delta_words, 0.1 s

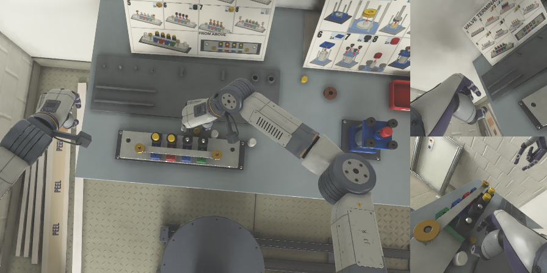R -11 1040 186, 1 99 -14, -100 0 -8, 18, tips 15 23 125, 15 71 126, 6 43 74, -9 40 66, -21 39 59. L -315 885 199, 0 100 0, -9 0 -100, 16, tips 15 -25 124, 15 -68 125, 6 -44 75, -10 -41 66, -21 -39 60. Camera 1078, 1 99 16, 100 -1 0

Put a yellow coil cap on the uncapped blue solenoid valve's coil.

R right 1 down 14 open 1t500499500i500499500m500500500r500500500l500500500 L right 0 open 1t500500500i500500500m500500500r500500499l500500500
